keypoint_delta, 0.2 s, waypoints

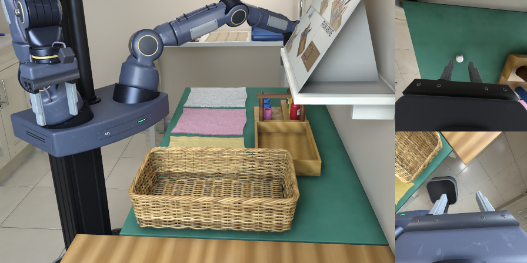R -321 334 921, 0 100 0, -67 0 -74, 70. L 375 545 1794, 4 100 -1, -13 -1 -99, 36. Base. Camera 611, -1 39 92, 100 4 0

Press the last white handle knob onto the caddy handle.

R500500500 L500508503500501500500500500 B500500500
